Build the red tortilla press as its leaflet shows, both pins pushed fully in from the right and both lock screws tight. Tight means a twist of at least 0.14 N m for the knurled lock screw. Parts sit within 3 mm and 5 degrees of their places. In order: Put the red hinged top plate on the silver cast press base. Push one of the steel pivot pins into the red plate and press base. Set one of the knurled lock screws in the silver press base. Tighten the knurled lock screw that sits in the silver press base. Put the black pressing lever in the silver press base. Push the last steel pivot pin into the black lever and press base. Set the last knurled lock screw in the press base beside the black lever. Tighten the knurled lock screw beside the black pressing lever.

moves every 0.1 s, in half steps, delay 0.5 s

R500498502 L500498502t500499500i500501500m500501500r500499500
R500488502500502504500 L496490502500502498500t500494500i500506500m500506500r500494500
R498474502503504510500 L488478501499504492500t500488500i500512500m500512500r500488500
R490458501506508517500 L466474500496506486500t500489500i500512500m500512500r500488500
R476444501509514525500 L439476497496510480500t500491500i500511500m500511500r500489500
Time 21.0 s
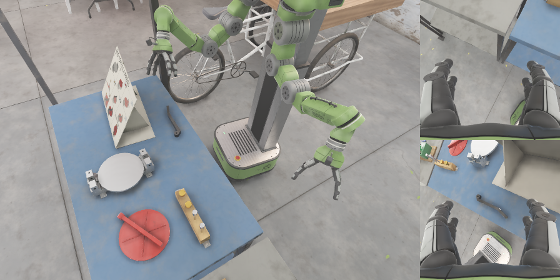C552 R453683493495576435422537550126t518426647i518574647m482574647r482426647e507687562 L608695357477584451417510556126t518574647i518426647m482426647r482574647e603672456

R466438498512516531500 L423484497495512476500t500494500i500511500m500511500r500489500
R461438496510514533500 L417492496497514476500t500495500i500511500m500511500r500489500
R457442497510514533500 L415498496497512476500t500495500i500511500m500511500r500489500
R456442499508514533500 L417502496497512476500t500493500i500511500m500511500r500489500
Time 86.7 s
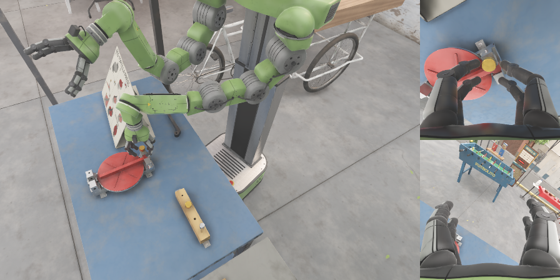C552 R397612396432536436427454551126t518426647i518574647m482574647r482426647e463657465 L441716404501600494599500514034t518525646i518475647m482475647r482525647e514661432

L504498518500382500500t500499501i500503500m500502500r500497500e496498498
L502500518500382500500t500493501i500509500m500508500r500492500e494500497
L498498514500388500500t500489500i500512500m500512500r500489500e496498496
L499496510500428500500t500493498i500510497m500510497r500490497
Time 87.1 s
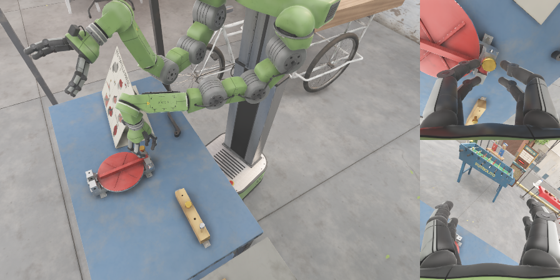C552 R397612396432536436427454551126t518426647i518574647m482574647r482426647e463657465 L444716406506600497551500586034t518525646i518475647m482475647r482525647e514657432

L501498506500474500500t500487494i500522490m500520491r500479491
Lt501477488i500535480m500529483r500470482
Lt501474486i500538477m500528482r500471482
L502496500500506502500t500473486i500541476m500526485r500474484
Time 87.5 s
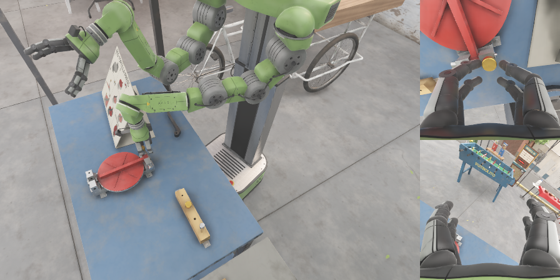C552 R397612396432536436427454551126t518426647i518574647m482574647r482426647e463657465 L444717410507600503466500594026t518521647i518479647m482479647r482520647e514656432

L505496495500546502500t500473486
L507496489500590502500
L504496485500612500500m500525484
Re500500502 L500496484500618500500e494524499
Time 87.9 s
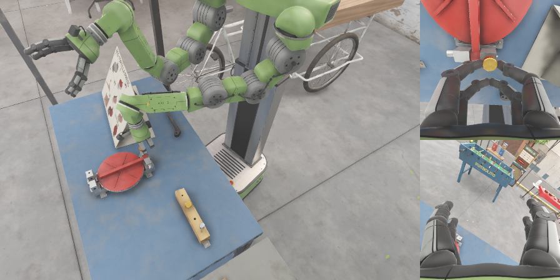C552 R398612396432536436427454551126t518426647i518574647m482574647r482426647e463657465 L443717410506600504446500584019t518517646i518482646m482495641r482505641e513655432

L496496486500620502500
L492496487500620502500
L491496489498620502500
L487496493498620502500
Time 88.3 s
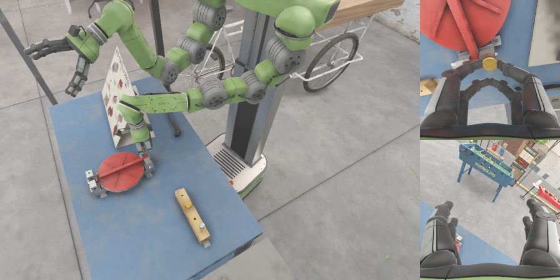C552 R397612395432536436427454551126t518426647i518574647m482574647r482426647e463657465 L444717408507600502487499599018t518516645i518482646m482495642r482505642e514657432

L486496498500620500500
L484496502500620500500
L485498506500620500500
L487496510500620500500
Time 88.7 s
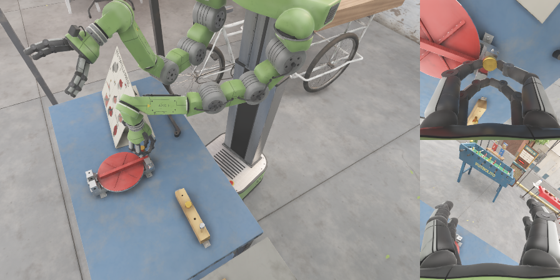C552 R398612395432536436427454551126t518426647i518574647m482574647r482426647e463657465 L443717404505600496569500572018t518516645i518482646m482495642r482505642e513662431

L489496513500620502500
L492498517500620502500
L494498519500618500500
L498496520500620500500
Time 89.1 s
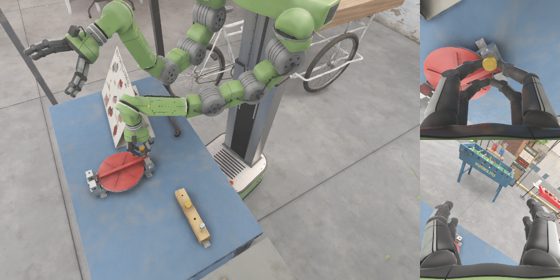C552 R397612395432536436427454551126t518426647i518574647m482574647r482426647e463657465 L439717403499600493600500491018t518516645i518482646m482495642r482505642e513666431

L503496522500620500500
L507498521500618500500
L510498519500618500500
L514498518500620500500
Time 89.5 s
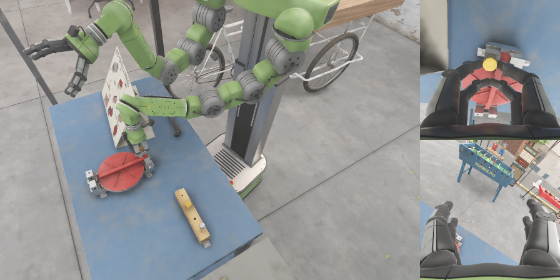C552 R397612395432536436427454551126t518426647i518574647m482574647r482426647e463657465 L435717405494600496556500417018t518517645i518482646m482495642r482505642e513668431

L518498514500620500500
L520498512500618500500
L521498508498618500500
L521498504498612500500t500478490i500533483m500521488r500479488
